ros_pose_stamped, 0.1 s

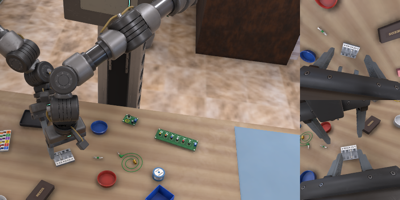R 589 -35 74, 55 44 -71, 66 -75 4, 40. L 630 13 77, -11 -8 -99, 67 -74 -1, 82. Camera 1346 343 1033, -73 -9 -68, -21 97 9
right_pose: {position: {x: 0.5885, y: -0.0354, z: 0.0739}, orientation: {x: -0.864, y: -0.332, z: -0.362, w: 0.114}}
right_gripper: {position: 0.0400}
left_pose: {position: {x: 0.6299, y: 0.0127, z: 0.0769}, orientation: {x: 0.931, y: 0.358, z: -0.065, w: 0.019}}
left_gripper: {position: 0.0820}

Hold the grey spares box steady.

right_pose: {position: {x: 0.5932, y: -0.0336, z: 0.0705}, orientation: {x: -0.868, y: -0.309, z: -0.368, w: 0.128}}
left_pose: {position: {x: 0.6310, y: 0.0072, z: 0.0727}, orientation: {x: 0.940, y: 0.333, z: -0.065, w: 0.019}}
